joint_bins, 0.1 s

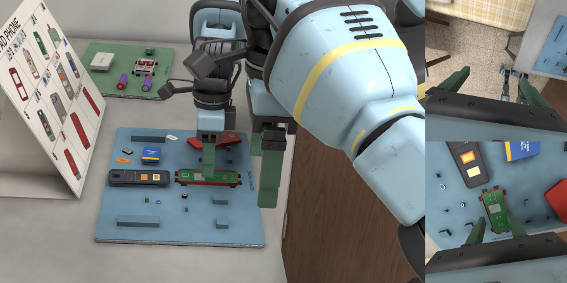R joints 138 36 -113 121 -84 72 83, 425 -141 844, -1 0 -100, -3 -100 0, 47. L joints 145 63 -77 120 118 -113 63, 381 300 1076, 0 0 -100, 0 -100 0, 110. Torso joints 343. Base. Camera 479 1017 1467, -5 -89 -45, -100 2 6

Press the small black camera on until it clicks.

127 123 130 123 130 128 143 53 128 128 128 128 128 128 128 255 128 128 128 128
